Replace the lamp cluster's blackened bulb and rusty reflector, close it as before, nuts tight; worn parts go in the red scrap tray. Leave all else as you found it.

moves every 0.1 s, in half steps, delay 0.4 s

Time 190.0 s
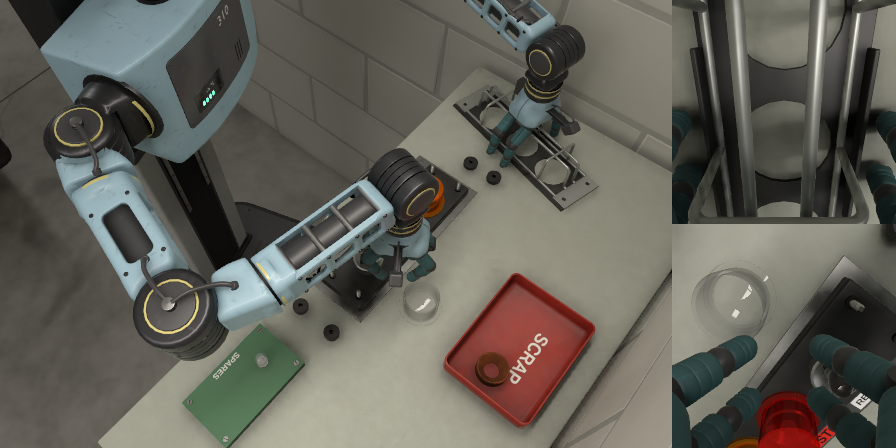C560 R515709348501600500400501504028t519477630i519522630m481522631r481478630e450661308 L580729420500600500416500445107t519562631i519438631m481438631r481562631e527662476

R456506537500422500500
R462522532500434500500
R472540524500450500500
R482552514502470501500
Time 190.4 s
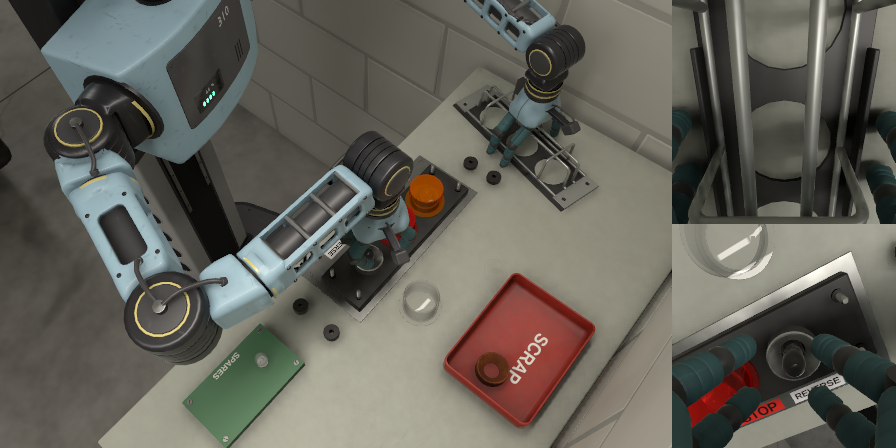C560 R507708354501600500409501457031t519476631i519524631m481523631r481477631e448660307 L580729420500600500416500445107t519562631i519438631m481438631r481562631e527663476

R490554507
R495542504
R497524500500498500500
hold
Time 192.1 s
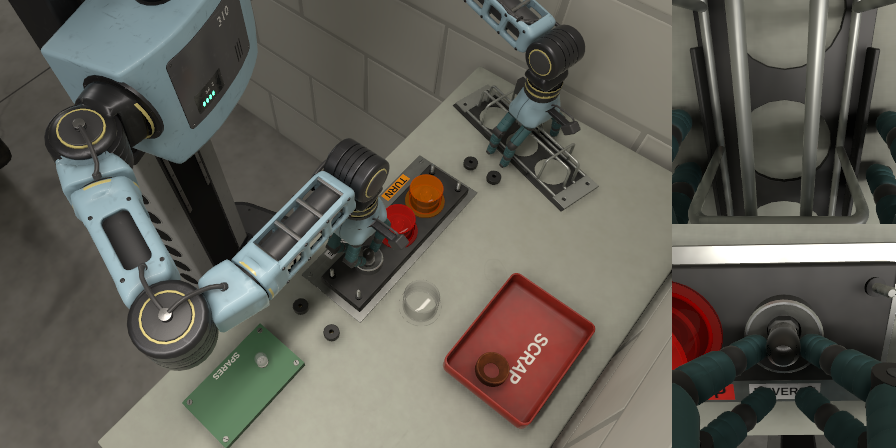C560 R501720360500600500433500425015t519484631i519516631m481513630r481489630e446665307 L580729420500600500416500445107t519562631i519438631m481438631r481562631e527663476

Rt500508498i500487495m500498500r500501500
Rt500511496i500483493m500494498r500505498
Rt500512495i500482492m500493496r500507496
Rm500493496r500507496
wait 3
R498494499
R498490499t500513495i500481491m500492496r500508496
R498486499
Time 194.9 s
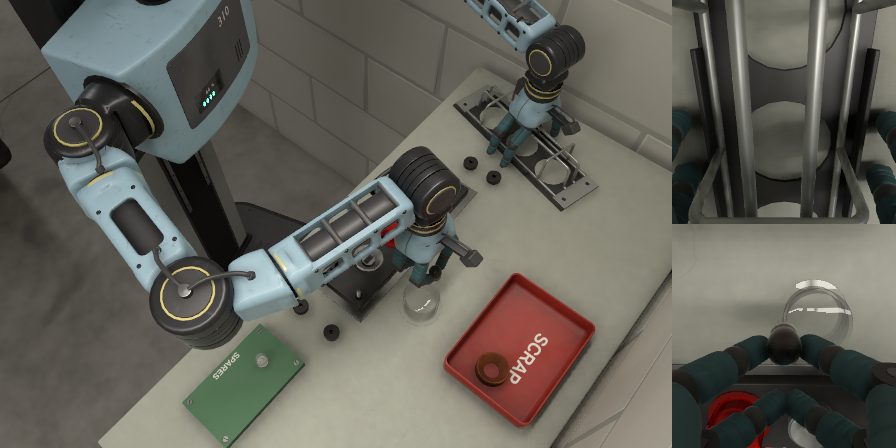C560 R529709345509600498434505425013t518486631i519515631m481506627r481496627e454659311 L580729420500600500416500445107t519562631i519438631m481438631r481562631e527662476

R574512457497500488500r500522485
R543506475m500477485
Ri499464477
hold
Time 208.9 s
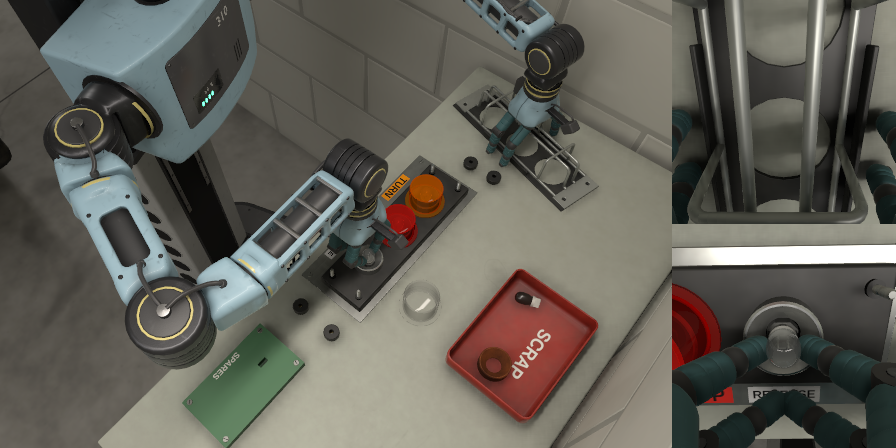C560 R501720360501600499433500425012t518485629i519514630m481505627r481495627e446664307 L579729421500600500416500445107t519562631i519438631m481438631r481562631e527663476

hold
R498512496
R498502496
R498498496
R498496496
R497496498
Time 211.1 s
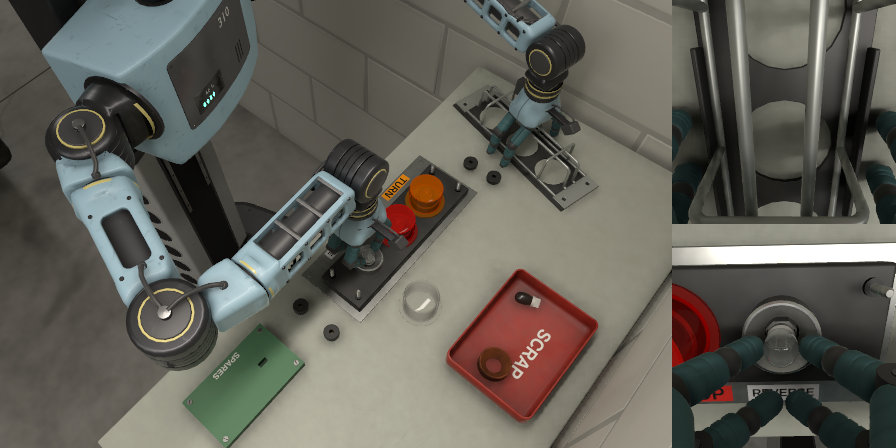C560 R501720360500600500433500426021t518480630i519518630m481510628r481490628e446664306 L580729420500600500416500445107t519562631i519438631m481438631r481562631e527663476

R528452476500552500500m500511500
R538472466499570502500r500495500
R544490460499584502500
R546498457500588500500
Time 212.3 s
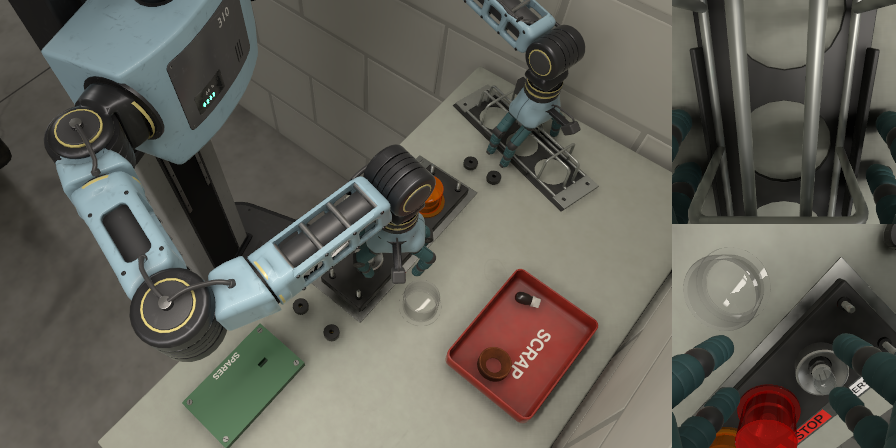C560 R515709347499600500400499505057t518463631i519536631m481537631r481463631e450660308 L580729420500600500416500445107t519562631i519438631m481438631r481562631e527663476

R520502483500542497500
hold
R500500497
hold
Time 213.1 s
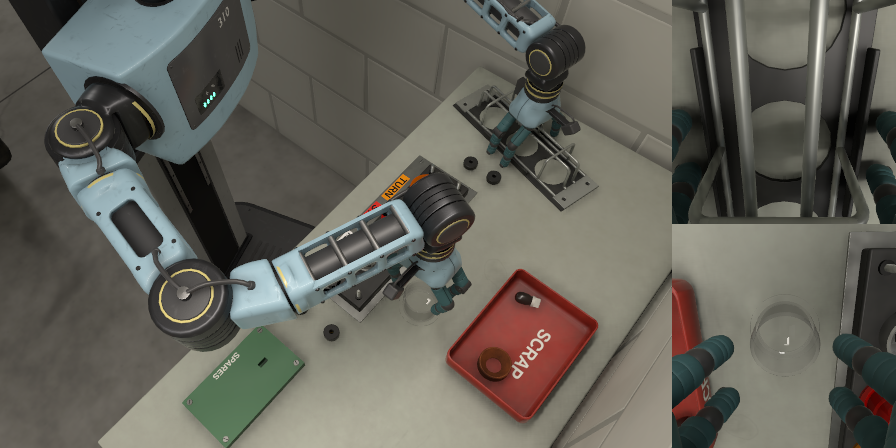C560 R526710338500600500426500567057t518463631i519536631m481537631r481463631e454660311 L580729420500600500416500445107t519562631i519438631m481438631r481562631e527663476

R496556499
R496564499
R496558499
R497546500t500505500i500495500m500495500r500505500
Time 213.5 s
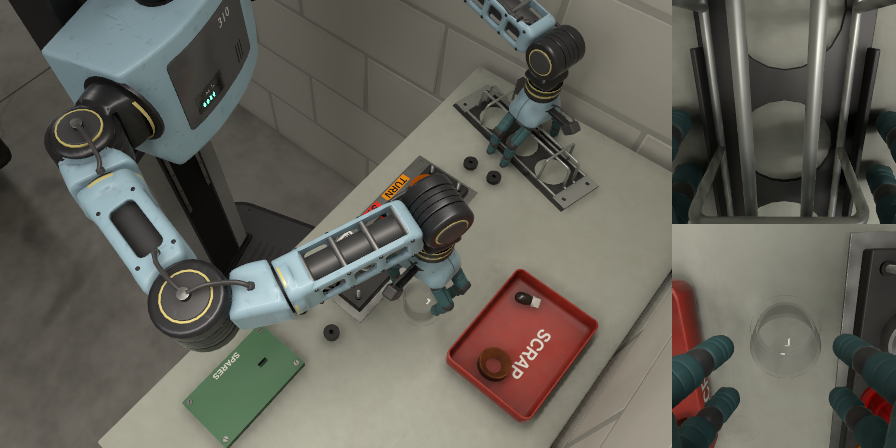C560 R526711338500600500425500567057t518463631i519536631m481537631r481463631e454660311 L580729420500600500416500445107t519562631i519438631m481438631r481562631e527663476

R497528500500500500500
Rt500505500i500495500m500495500r500505500
Rt500505500i500495500m500495500r500505500
Rt500505500i500495500m500499500r500501500
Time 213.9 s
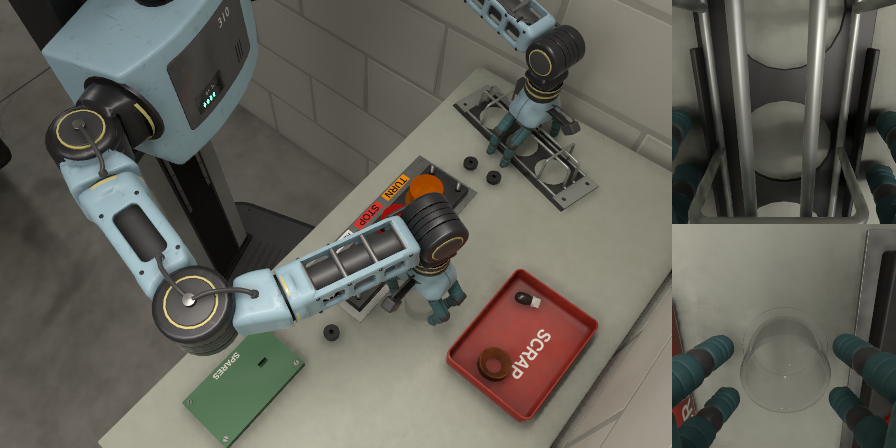C560 R525721338500600500425500567057t518463631i519536631m481537631r481463631e453664311 L580729420500600500416500445107t519562631i519438631m481438631r481562631e527663476

Rt500502499i500496499m500496499r500505499
Rt500504499i500492498m500490499r500510498
Rt500506498i500488497m500486497r500515497
hold
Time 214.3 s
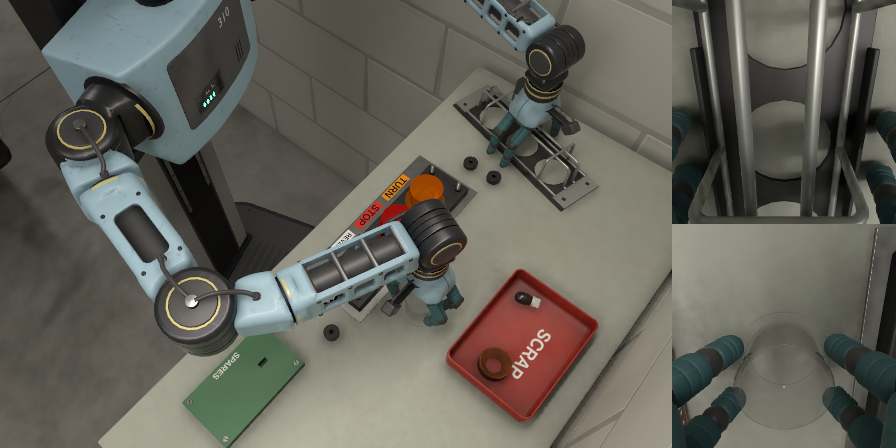C560 R525723338500600500425500567044t518470631i519530631m481532631r481468631e453666311 L580729420500600500416500445107t519562631i519438631m481438631r481562631e527663476

Ri500491498
hold
R499488502
R498468503e503480500
R491444508
R477422518
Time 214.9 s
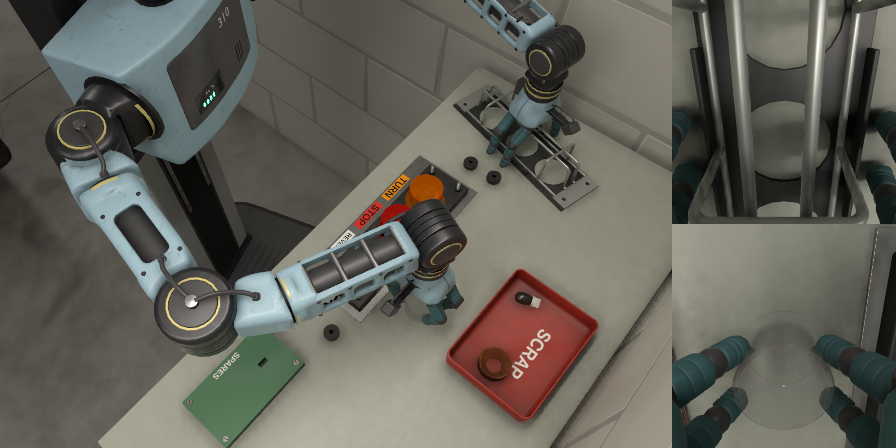C560 R525723338500600500425500567037t518473630i519526631m481530631r481469631e453666311 L580729420500600500416500445107t519562631i519438631m481438631r481562631e527663476

R461418533
R441426551
R425446564
R416466575
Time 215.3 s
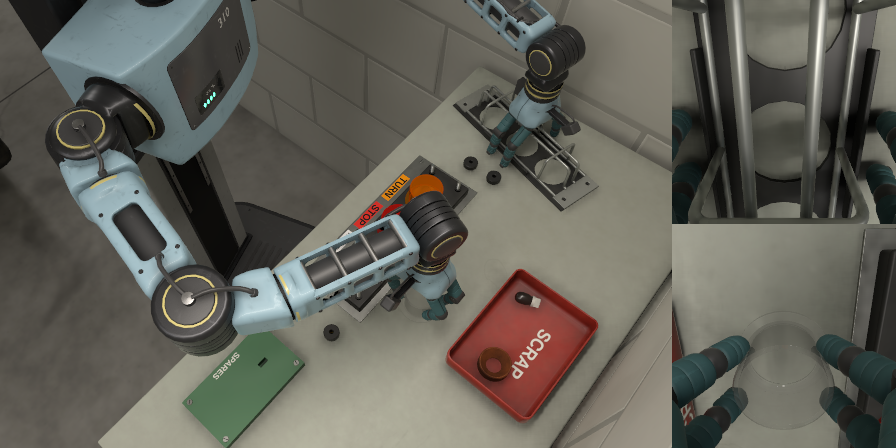C560 R525718338500600500426500567037t518473630i519526631m481530631r481469631e453663311 L580729420500600500416500445107t519562631i519438631m481438631r481562631e527663476

R419480570
R431488561
R449494542
hold
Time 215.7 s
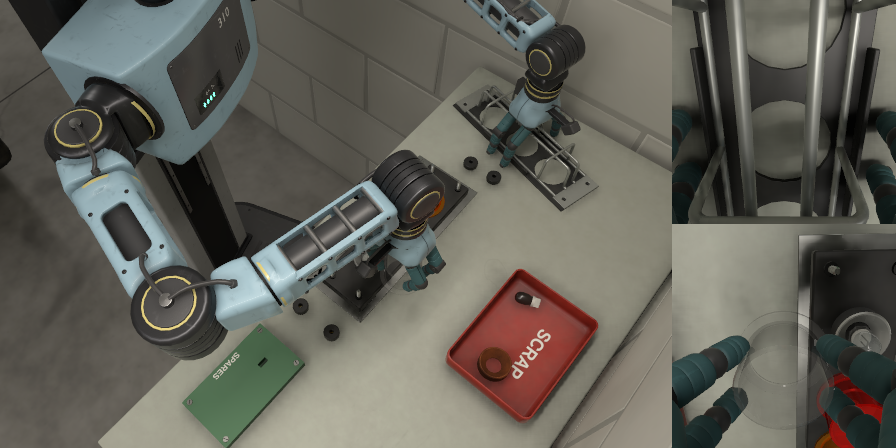C560 R516707346501600500425501567037t518473630i519526631m481530631r481469631e450659308 L580729420500600500416500445107t519562631i519438631m481438631r481562631e527663476

hold
hold
hold
R496514502
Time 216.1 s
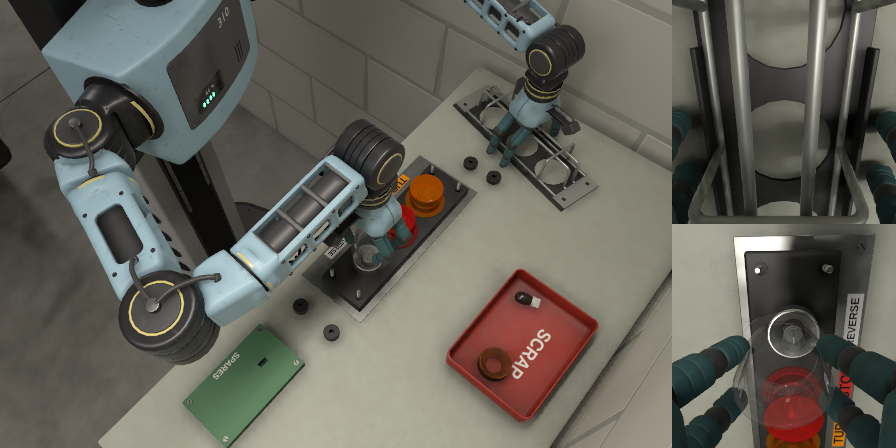C560 R505705356501600500425501567037t518473630i519526631m481530631r481469631e447658306 L580729420500600500416500445107t519562631i519438631m481438631r481562631e527663476

R495528504
R496544502
R497550500
R497548500
R497540500
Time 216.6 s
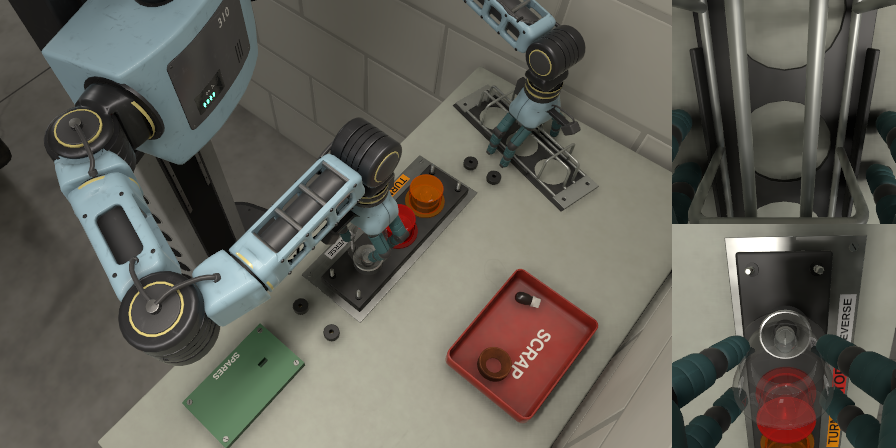C560 R505705356500600500425500567037t518473630i519526631m481530631r481469631e447659306 L580729420500600500416500445107t519562631i519438631m481438631r481562631e527663476

R497534500
R497528500
R497520500
hold
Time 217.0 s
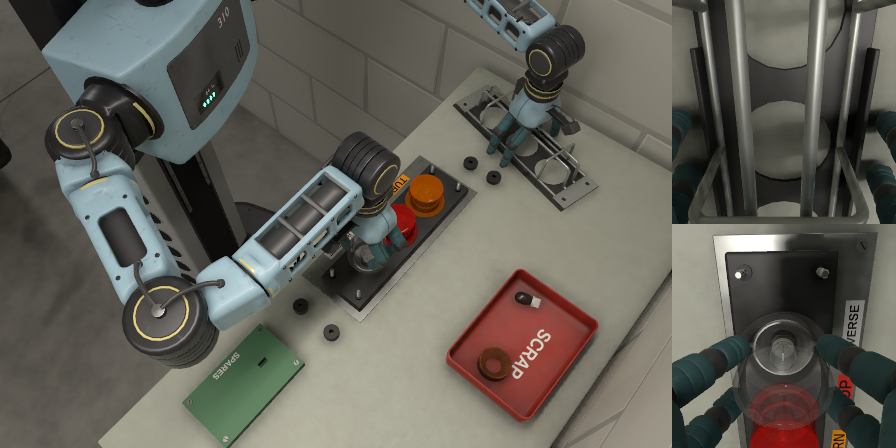C560 R504712357500600500425500567037t518473630i519526631m481530631r481469631e447662306 L580729420500600500416500445107t519562631i519438631m481438631r481562631e527663476

hold
hold
Rt500504499i500493498m500491498r500511498
R499500502500502500500t500501500i500498500m500497500r500504500
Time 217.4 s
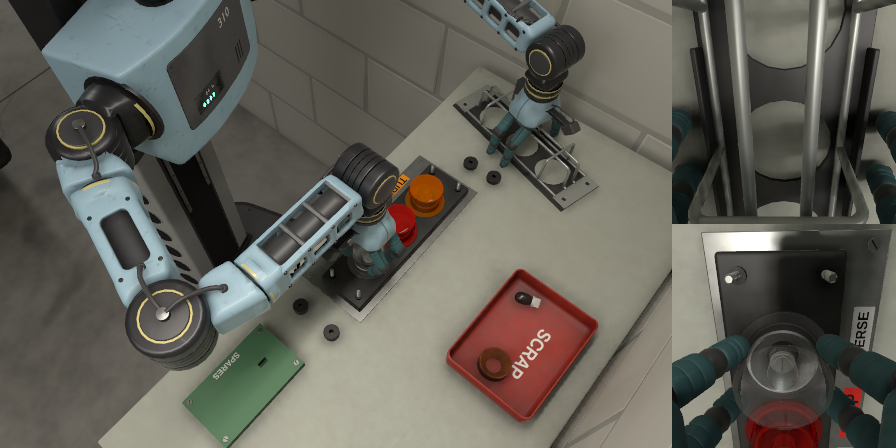C560 R504718357500600500425500567037t518473630i519526631m481530631r481469631e446664306 L580729420500600500416500445107t519562631i519438631m481438631r481562631e527663476

R499500502500500500500t500499500i500501500m500501500r500499500
R499496502t500497500i500503500m500503500r500497500
R497480500t500495500i500505500m500505500r500495500
R498460499500498500500t500502500i500495499m500495499r500506499
R495444494500492500500t500512498i500481496m500480496r500520496
R493438485500484500500t500521495i500469490m500468491r500532491 Lt500493500i500506500m500505500r500494500
R485454467500466500500t500521494i500470488m500469489r500531489 L499498502t500488500i500512500m500511500r500488500
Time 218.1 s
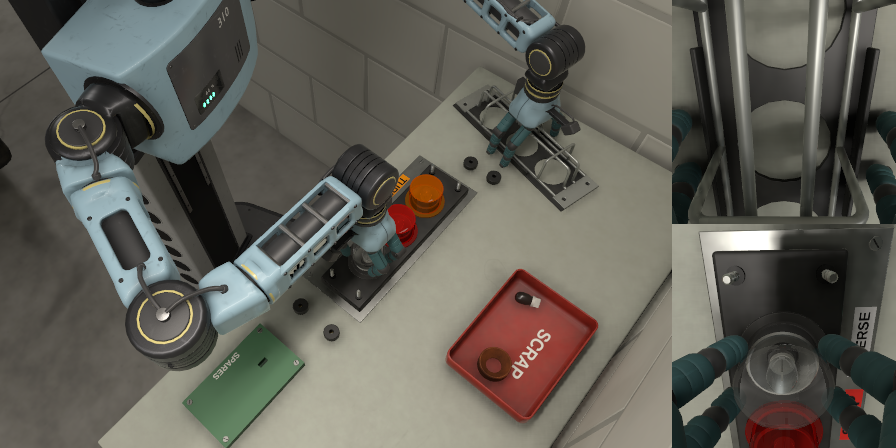C560 R504718357500600500426500567041t519471630i519528631m481532631r481467631e446664306 L580729420500600500416500445107t519562631i519438631m481438631r481562631e527663476

R479476450500448500500t500493503i500512504m500509504r500492503 L500498500500502500500t500494500i500508500m500508500r500492500
R474500434500434500500m500519507 Lt500494501i500510501m500509501r500490501
R471512424499426502500i500522507r500482506 L500498500500500500500t500487502i500520502m500519502r500480502
R471518422499422502500 Lt500478501i500533500m500533500r500466500
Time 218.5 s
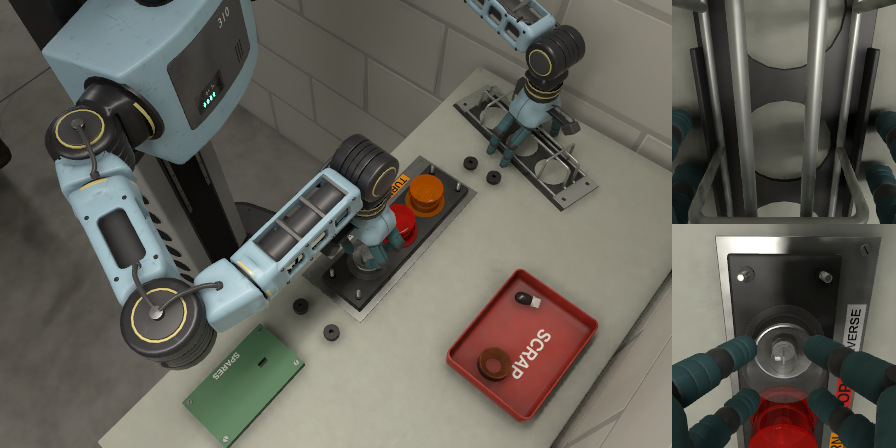C560 R504711356500600500423500564017t519481628i519514628m481517628r481482628e446662306 L580729420500600500416500445104t519560631i519439631m481439632r481561631e527663476

R469520420499420502500 Lt500477500i500535499m500534499r500465499
R468522422500420500500 Li500535498r500465498
R468522422500420500500 L497496500
R470520426498422499500 L497486500t500479500m500534498r500466498
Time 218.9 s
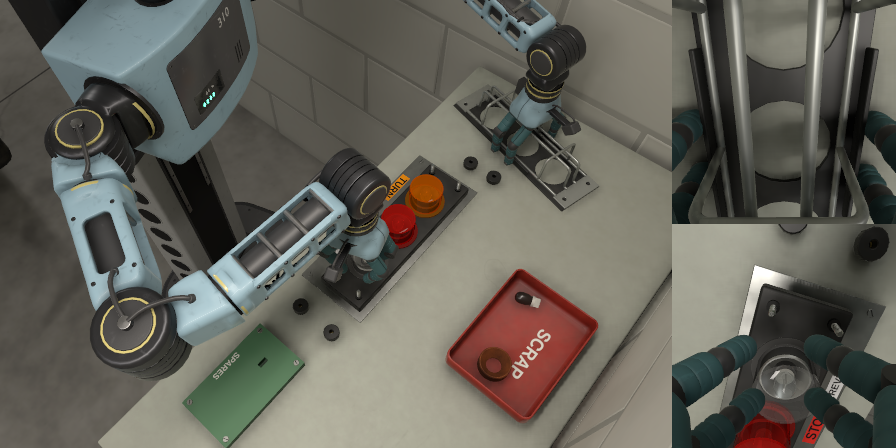C560 R500709346500600501407500535030t518475631i519522631m481523631r481478631e438661302 L580729420500600500416500446087t519551632i519448632m481448632r481552631e527663476

R472520430498428499500e450494491 L497470500
R477524446498444499500 L497450500
R484528464500462500500 L496434499
R490522483500480500500 L491424496498502499500
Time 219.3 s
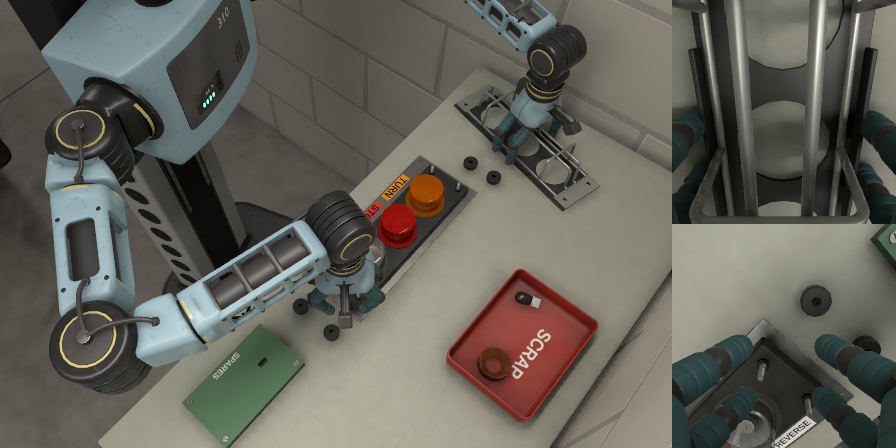C560 R495713333500600501400500491035t518474631i519526631m481526631r481474631e427661299 L580729420500600500416500445085t519550632i519449632m481449632r481551632e527663476

L486426492498506499500
L476436485500514500500
L465450477500520500500
L452464465500528500500
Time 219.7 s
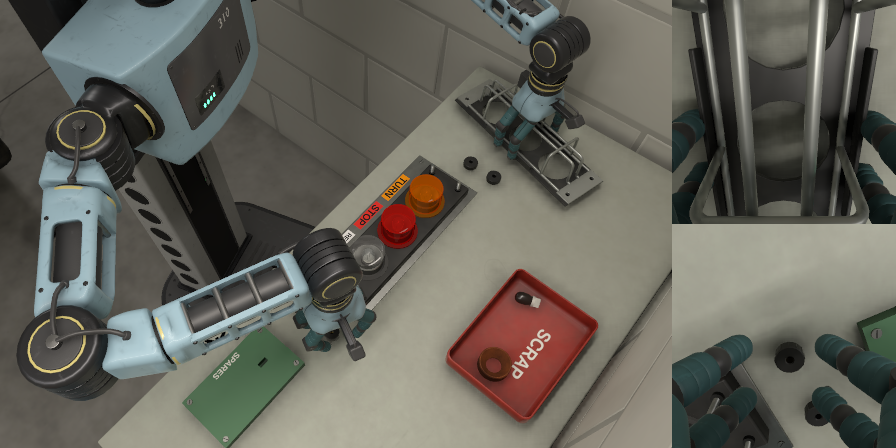C560 R492717323500600500410500457035t518474631i519526631m481526631r481474631e419661297 L580723420500600500416500445085t519550632i519449632m481449632r481551632e528660476

L440478456500534500500
L429488448500540500500e502492484
L424494442499544502500e500494483
L421496439499546502500e502494474
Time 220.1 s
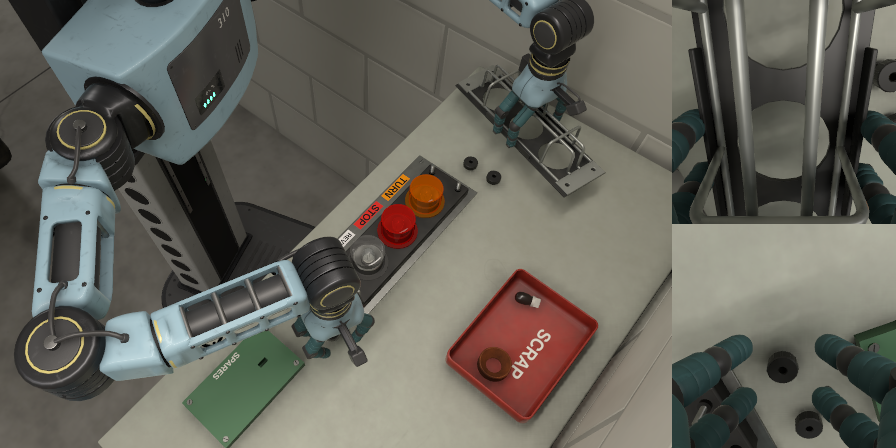C560 R491718322500600500411500454035t518474631i519526631m481526631r481474631e419661297 L577713418500600500413500450085t519550632i519449632m481449632r481551632e528656478

L421496439500548500500
L419496441500548500500
L419496441500548500500
L419496441499548502500
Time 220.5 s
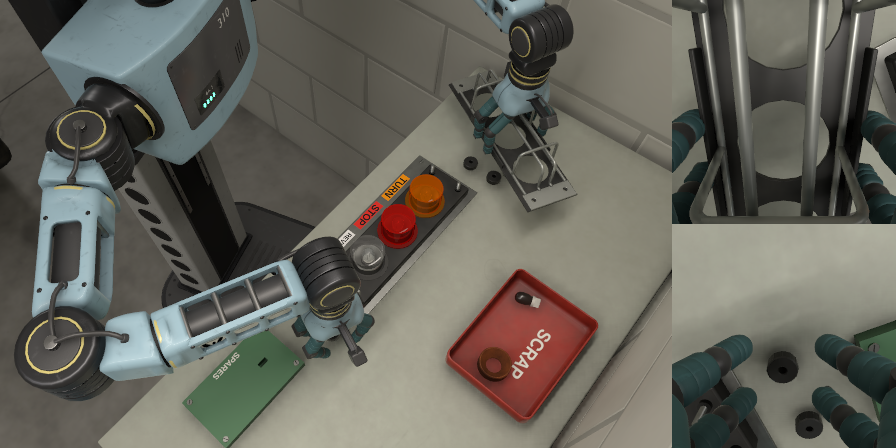C560 R491718322500600500411500454035t518474631i519526631m481526631r481474631e419661297 L567710410501600500405500470085t519550632i519449632m481449632r481551632e528655477

L421496439499548502500
L421498439499548502500
L419498441500548500500e495496446
L419498441500546500500e493498445
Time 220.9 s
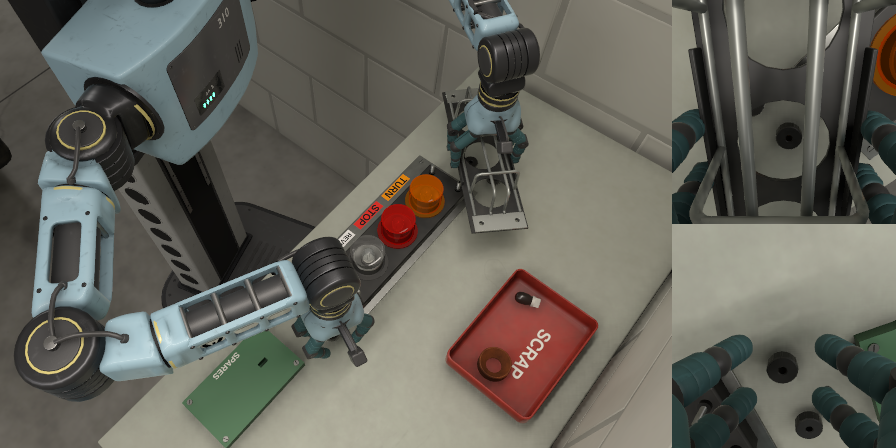C560 R491718322500600500411500454035t518474631i519526631m481526631r481474631e419661297 L554710399501600500400501497085t519550632i519449632m481449632r481551632e528655472

L419496441500546500500e490498446
L421496442500546500500e488500442
L424496444500546500500e486498445
L431496449499542502500e485498449
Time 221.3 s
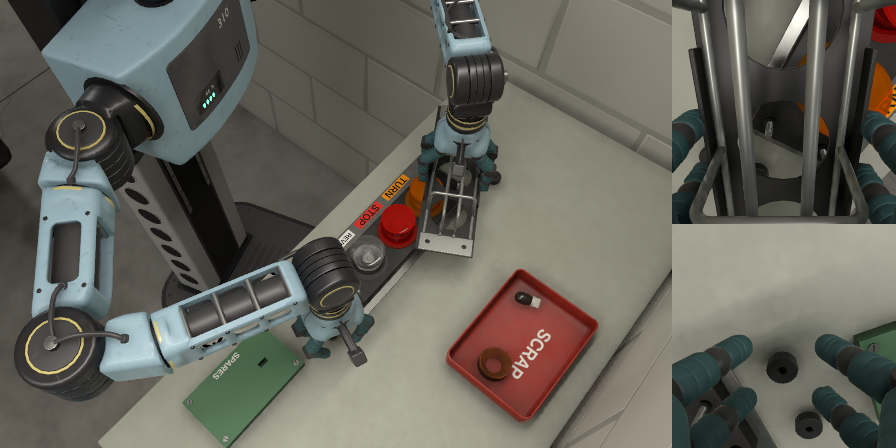C560 R491718322500600500411500454035t518474631i519526631m481526631r481474631e419661297 L541711389500600500403500525085t519550632i519449632m481449632r481551632e527655465

L440496456499536502500
L453496466497528500500
L463496476500520500500
L478496486498512499500
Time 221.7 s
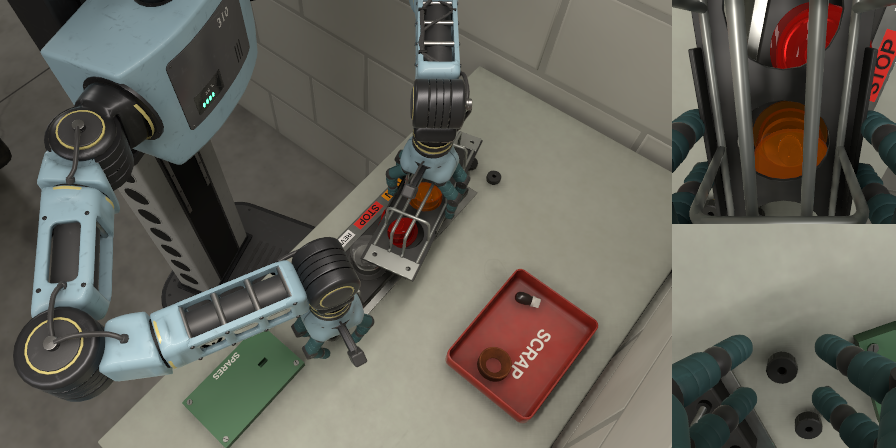C560 R491718322500600500411500454035t518474631i519526631m481526631r481474631e419661297 L528711379500600500413500549085t519550632i519449632m481449632r481551632e525655456

hold
hold
hold
hold
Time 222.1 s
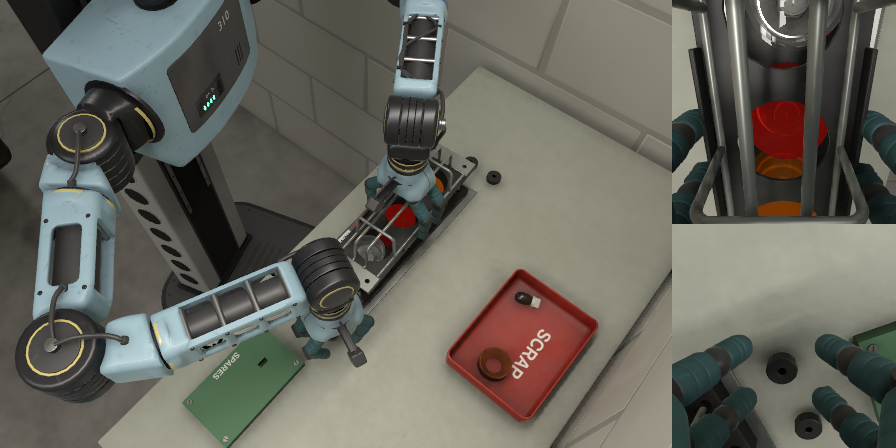C560 R491718322500600500411500454035t518474631i519526631m481526631r481474631e419662297 L519711372500600500424500565085t519550632i519449632m481449632r481551632e523655449

hold
hold
R499498504
hold
hold
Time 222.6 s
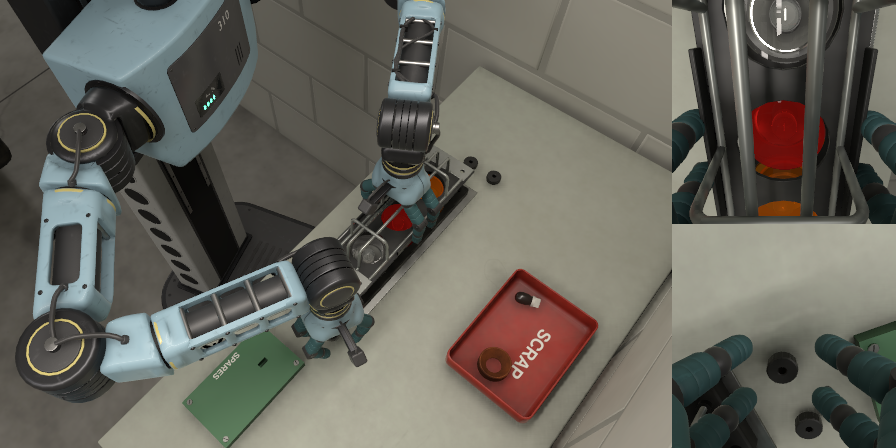C560 R491718322500600500411500454035t518474631i519526631m481526631r481474631e419662297 L518711371500600500425501566085t519550632i519449632m481449632r481551632e523655448

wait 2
L498498503
L498504503
L498508506500502500500
L498510506
L498510506
L498510503
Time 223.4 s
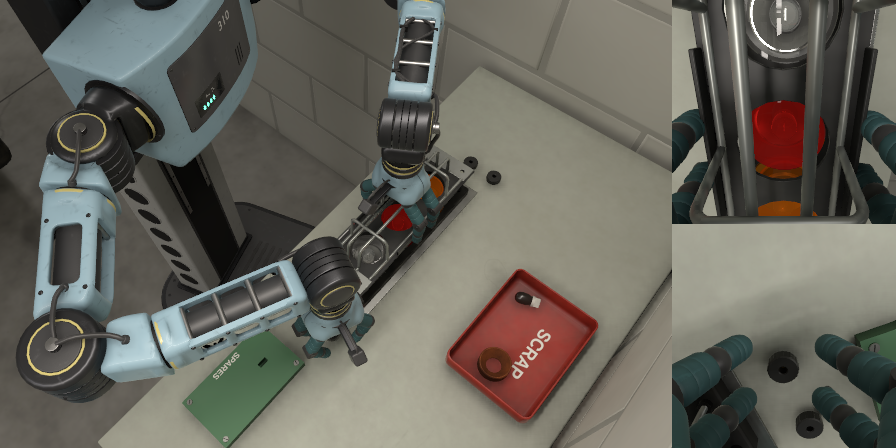C560 R491718322500600500411500454035t518474631i519526631m481526631r481474631e419662297 L518711371500600500425501566085t519550632i519449632m481449632r481551632e523655448

L499510502
L499512502
L499512502
L498512503
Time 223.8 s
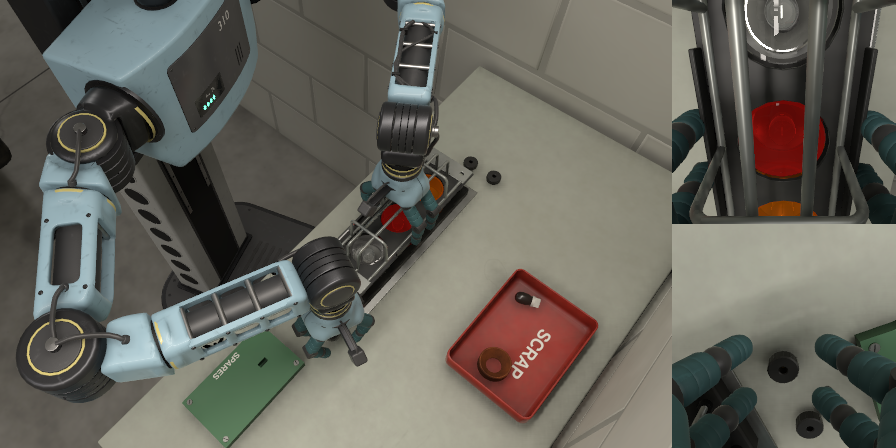C560 R491718322500600500411500454035t518474631i519526631m481526631r481474631e419662297 L518713372500600500426500567085t519550632i519449632m481449632r481551632e523656449

L498510503
L498510503
L499510504
L499510504
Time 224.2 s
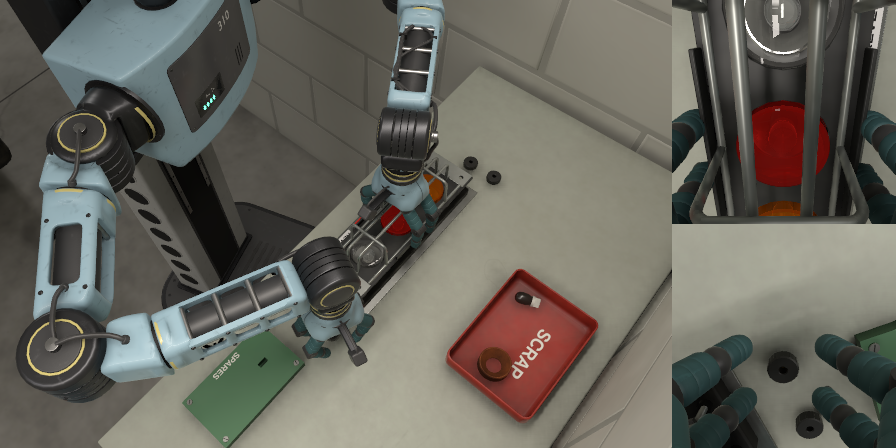C560 R491718322500600500411500454035t518474631i519526631m481526631r481474631e419662297 L518716372500600500426500567085t519550632i519449632m481449632r481551632e523657448

L499510504
L499512502
L499512502
L499512502
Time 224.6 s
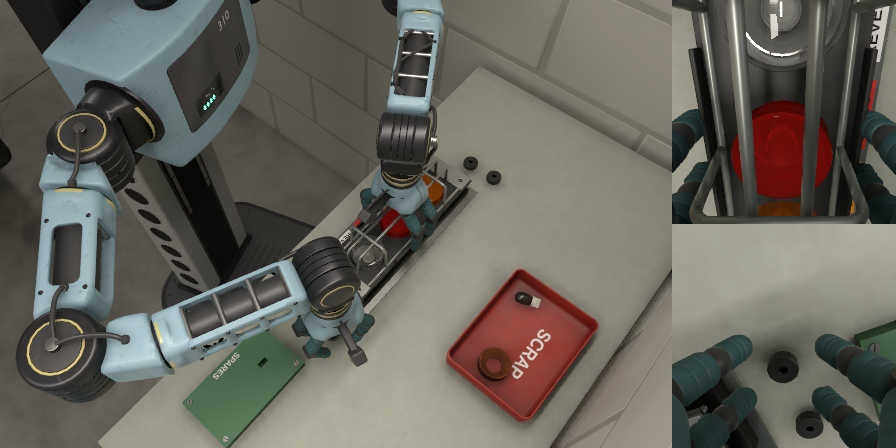C560 R491718322500600500411500454035t518474631i519526631m481526631r481474631e419662297 L518718372500600500426500567085t519550632i519449632m481449632r481551632e523658448

L498510503
L498510503
L498510503
hold
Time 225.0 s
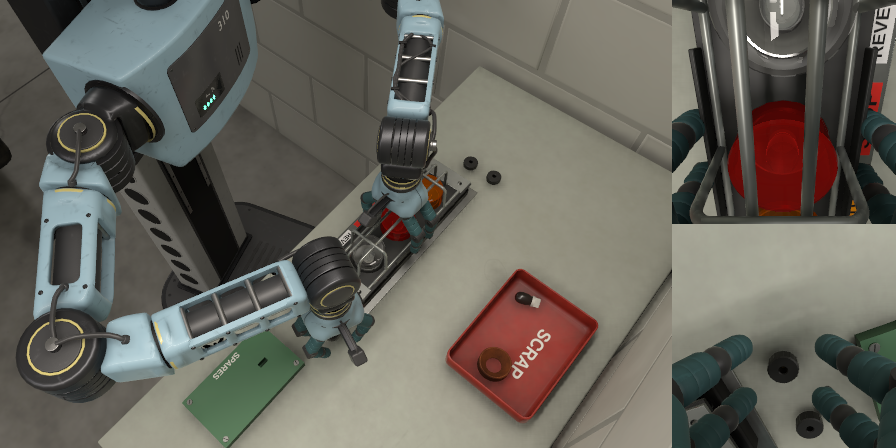C560 R491718322500600500411500454035t518474631i519526631m481526631r481474631e419662297 L518721372500600500426500567085t519550632i519449632m481449632r481551632e523660448

hold
Lt500480500i500534499m500532499r500468499
L498502503t500490501i500516501m500515501r500484501
L498502503500502500500t500501500i500499500m500499500r500501500
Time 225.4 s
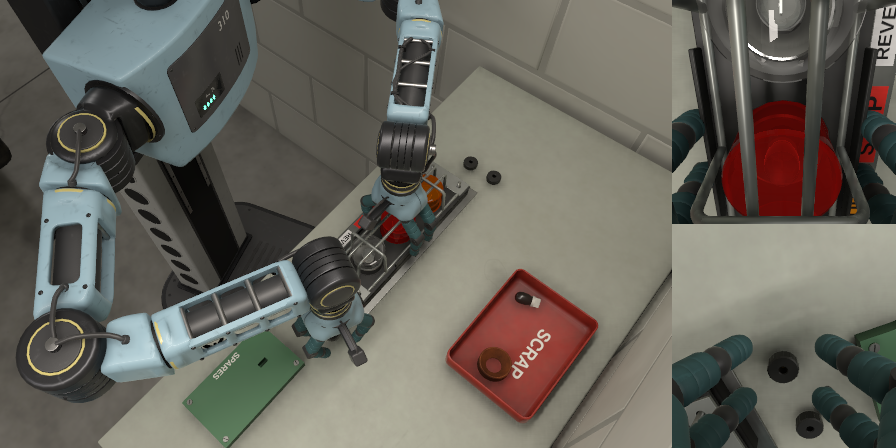C560 R491718322500600500411500454035t518474631i519526631m481526631r481474631e419662297 L518723372500600500426500567085t519550632i519449632m481449632r481551632e523661448

Lt500502500i500498500m500498500r500502500
L500498503500500500500t500504500i500496500m500496500r500504500
L500480503
L502456507m500499500
L511430515t500503500r500502500
L522416528t500496499i500504499m500503499r500496499e509456529
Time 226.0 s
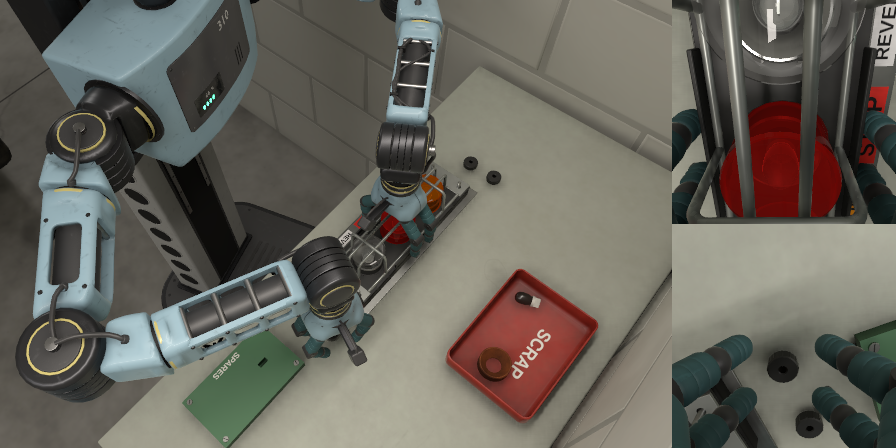C560 R491718322500600500411500454035t518474631i519526631m481526631r481474631e419662297 L517723372500600500426500567091t519552632i519446632m481446632r481553632e523661448

Re504498501 L537418544t500490499i500510499m500509499r500490499
L547432557500498500500t500489499i500510499m500509499r500490499
L558454570500490500500t500488500i500511500m500510500r500489500
L562476578502480501500t500487500i500512500m500511500r500488500
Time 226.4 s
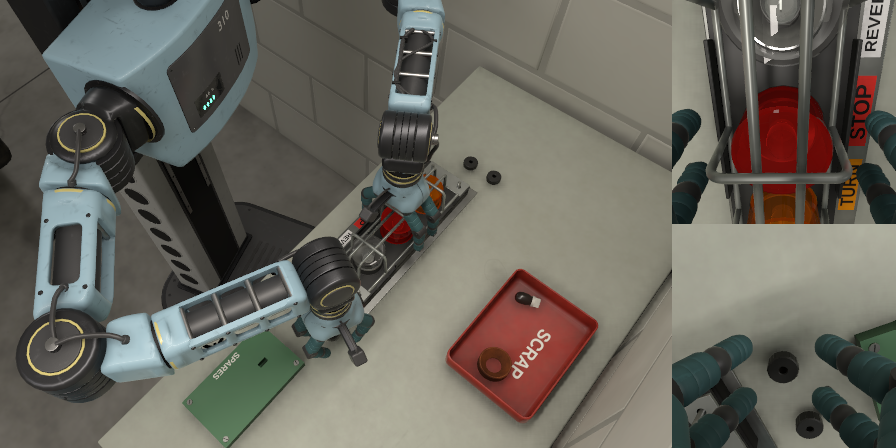C560 R491718322500600500411500454035t518474631i519526631m481526631r481474631e419662297 L518716373500600500426500567096t519556632i519443632m481444632r481556632e523659449

L562490578502462501500t500487500i500512500m500512500r500488500
L557496574502446501500t500488500i500512500m500511500r500488500
L550502567500434500500t500495500i500512500m500511500r500488500
L547502562500428500500t500495500i500506500m500511500r500495500
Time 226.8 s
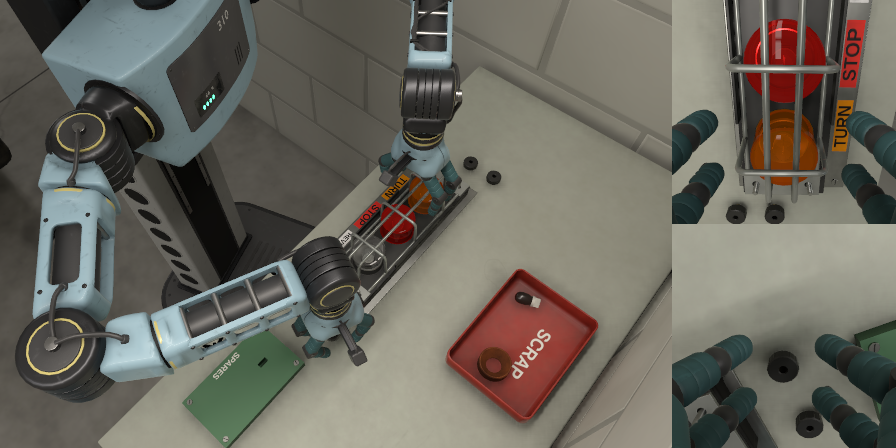C560 R491718322500600500411500454035t518474631i519526631m481526631r481474631e419662297 L527706382500600499424501565070t519542631i519455631m481455631r481544631e526652457

L543504559500428500500i500505500m500505500r500495500
L542504558500428500500t500499500i500501500r500498500
L540504557500428500500t500494499i500511498m500509498r500489498
L540504557503428500500t500499500i500503500m500502500r500498500
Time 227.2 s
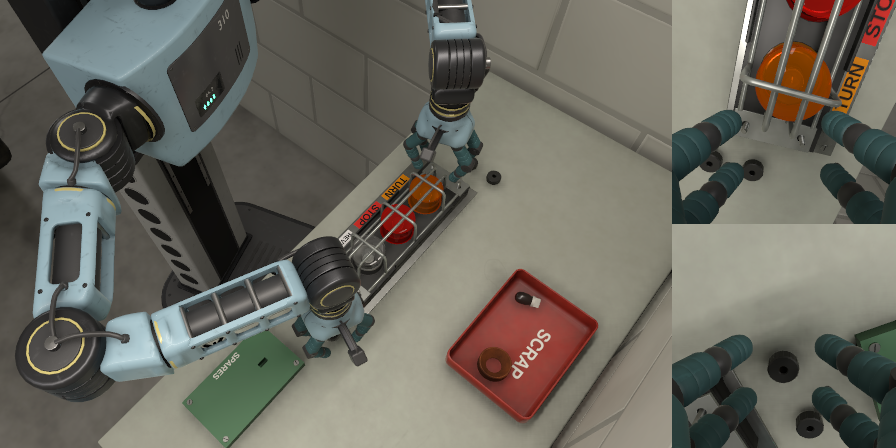C560 R491718322500600500411500454035t518474631i519526631m481526631r481474631e419662297 L536705393500600500408500539044t519529631i519469631m481468631r481530631e527652469

L541508555503428500500t500494499i500510498m500511498r500490498
L540516554501430498500t500502501i500498501m500498501r500503501
L533534546500440500500e497508528
L524552535500454500500m500495501r500505501
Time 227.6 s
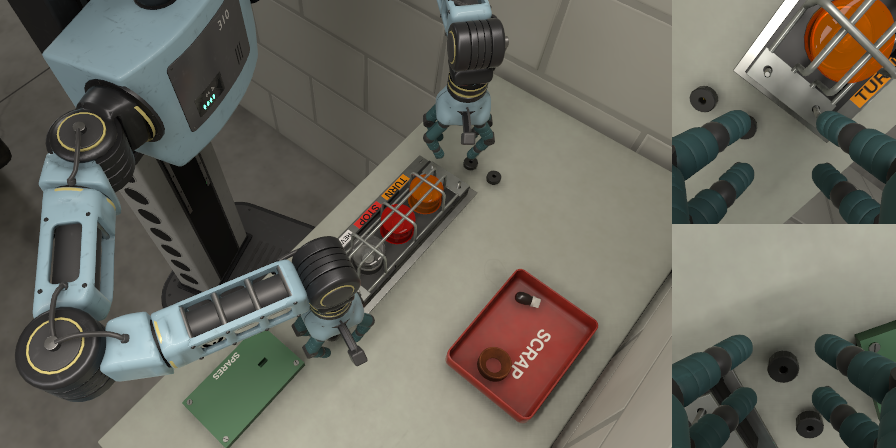C560 R491718322500600500411500454035t518474631i519526631m481526631r481474631e419662297 L544706402500600499400500499034t519525631i519475631m481475631r481524631e528653477

L513562522500472500500t500501500
L505558511i500499500
L499540504
hold
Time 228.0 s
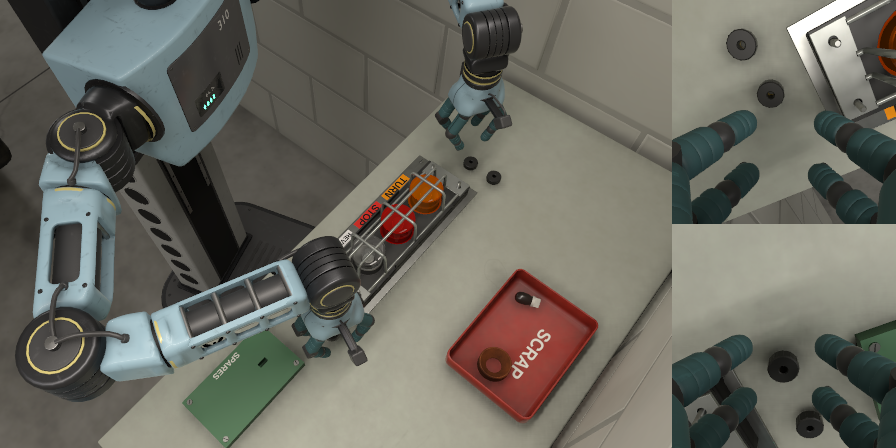C560 R491718322500600500411500454035t518474631i519526631m481526631r481474631e419662297 L550709411500600500408500462034t519526631i519476631m481476631r481524631e527655483

L499508502
hold
L499500502
hold
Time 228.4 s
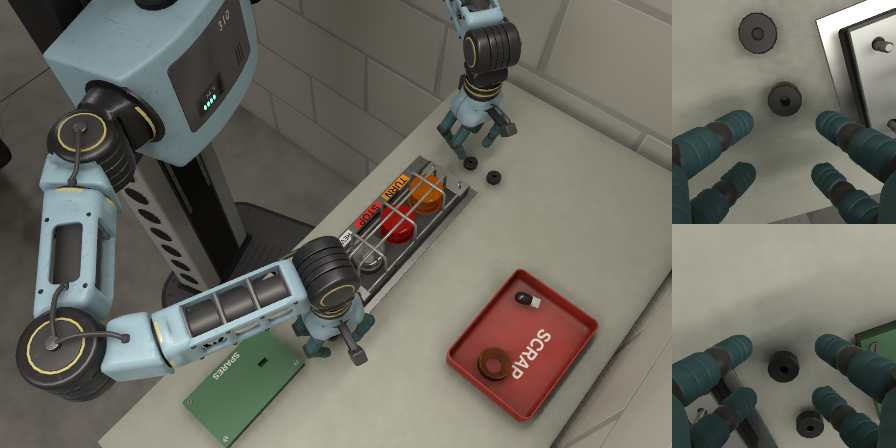C560 R491718322500600500411500454035t518474631i519526631m481526631r481474631e419662297 L552718412500600500411500454035t519526631i519474631m481474631r481526631e527658485

R499506502 L499506502
R499520502 L499518502
R499532502 L499532502
R499540502 L497538500
R499540502 L497538500
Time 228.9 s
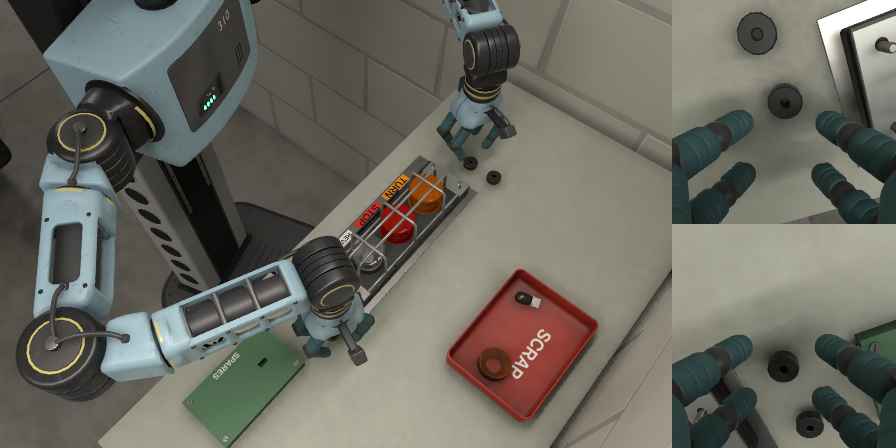C560 R491718322500600500411500454035t518474631i519526631m481526631r481474631e419662297 L552719412500600500411500454036t519526631i519474631m481474631r481526631e527658485

R499536502 L497534500
R499526502t500511500i500489500m500489500r500511500 L499526502t500489500i500511500m500511500r500489500
R497516500t500504499i500495499m500495499r500505499 L499516502t500496499i500506499m500506499r500494499
Rt500504500i500497500m500496500r500504500 L499508502t500496500i500504500m500505500r500496500
